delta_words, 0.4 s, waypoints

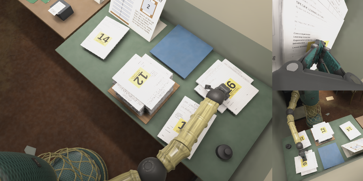R 451 1092 415, 53 70 49, 51 -72 47, 0. Base. Camera 1160, -6 93 35, 100 7 0

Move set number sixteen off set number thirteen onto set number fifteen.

R right 39 down 7 near 43 tipaway 1 tipright 1 B500500500
